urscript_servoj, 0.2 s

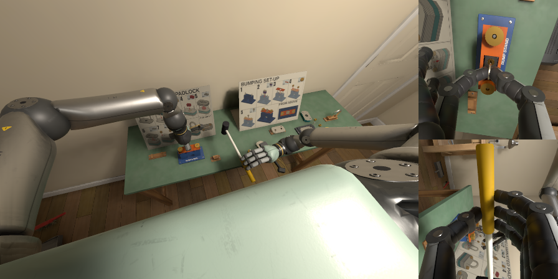R joints 39 81 -91 104 -20 65 18, 289 -236 1032, -11 99 -9, -4 9 100, 12, tips 0 -16 145, 23 15 146, 0 14 146, -23 13 146. L joints 83 13 -101 96 -72 -12 171, 484 -15 984, 8 -9 -99, -100 1 -8, 0, tips 0 9 144, 23 -77 145, 0 -5 145, -23 -78 145. Torso joints 888. Base. Head -16 58. Camera 120 -22 1599, 50 -15 -85, -28 -96 0
servoj([0.6748, 1.4162, -1.5807, 1.8173, -0.3420, 1.1406, 0.3114]) # right
rq_move(231) # right
set_thumb([0.000, -0.016, 0.145]) # right
set_index([0.023, 0.015, 0.146]) # right
set_middle([0.000, 0.014, 0.146]) # right
set_ring([-0.023, 0.013, 0.146]) # right
servoj([1.4528, 0.2349, -1.7678, 1.6757, -1.2543, -0.2057, 2.9771]) # left
rq_move(255) # left
set_thumb([0.000, 0.009, 0.144]) # left
set_index([0.023, -0.077, 0.145]) # left
set_middle([0.000, -0.005, 0.145]) # left
set_ring([-0.023, -0.078, 0.145]) # left
set_torso([0.888])
set_base([0.000, 0.000, 0.0000])
set_head([-0.2856, 1.0209])

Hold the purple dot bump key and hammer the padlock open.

servoj([0.6748, 1.4168, -1.5810, 1.8179, -0.3408, 1.1403, 0.3073]) # right
rq_move(255) # right
set_thumb([0.000, 0.005, 0.134]) # right
set_index([0.023, 0.002, 0.142]) # right
set_middle([0.000, 0.000, 0.140]) # right
set_ring([-0.023, 0.004, 0.143]) # right
servoj([1.4513, 0.2337, -1.7685, 1.6750, -1.2534, -0.2071, 2.9772]) # left
set_thumb([0.000, 0.001, 0.141]) # left
set_index([0.023, -0.077, 0.146]) # left
set_middle([0.000, 0.008, 0.138]) # left
set_ring([-0.023, -0.077, 0.145]) # left
set_base([0.000, 0.000, 0.0001])
set_head([-0.2836, 1.0194])
